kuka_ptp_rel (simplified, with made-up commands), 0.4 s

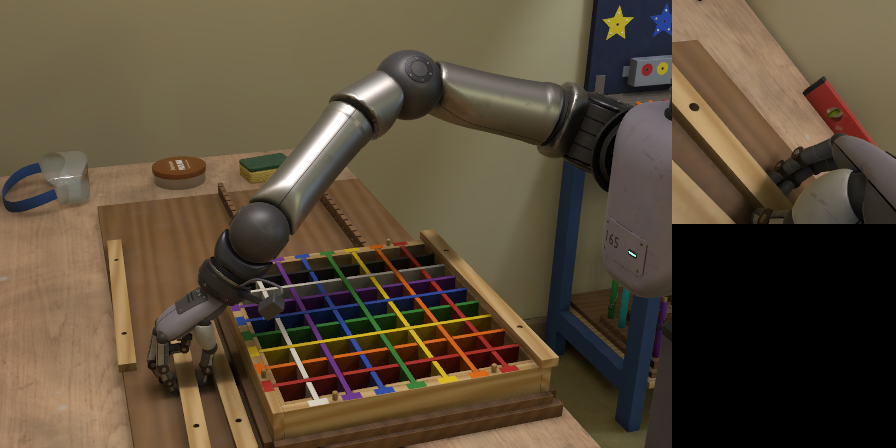R joints 111 13 41 68 -88 -37 63, 665 -64 31, 0 0 -100, 100 -4 0, 20, tips 13 23 105, 20 55 106, 5 55 106, -8 34 55. Torso joints 760. Base. Camera 759 869 636, -26 -88 -40, -96 29 0

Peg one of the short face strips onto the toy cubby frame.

GRIP(2.2)
SET_thumb({thumb_x 1.9, thumb_y 16.4, thumb_z -6.5})
SET_index({index_x -1.5, index_y -6.2, index_z -3.6})
SET_middle({middle_x -0.7, middle_y -5.2, middle_z -3.7})
SET_ring({ring_x 0.0, ring_y 0.0, ring_z -2.1})
